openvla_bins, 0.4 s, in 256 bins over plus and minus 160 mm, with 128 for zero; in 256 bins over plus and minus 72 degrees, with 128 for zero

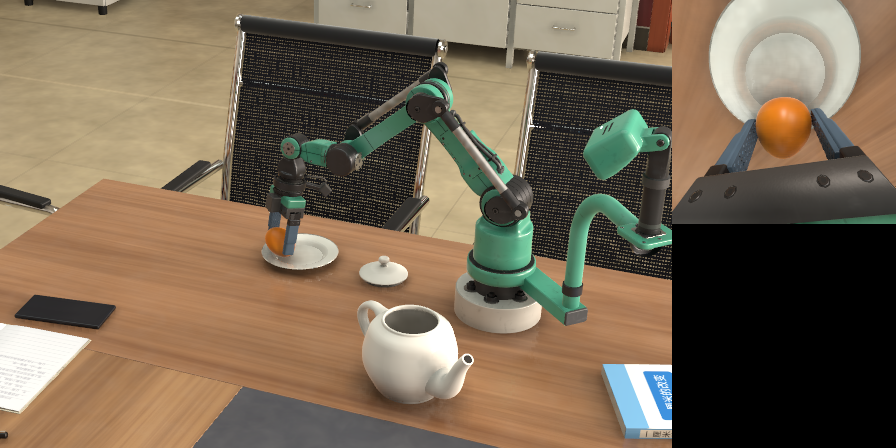R -99 30 2015, -16 92 36, 45 39 -80, 57. Camera 951, 1 -90 -44

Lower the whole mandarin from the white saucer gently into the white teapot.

133 129 123 109 101 148 184
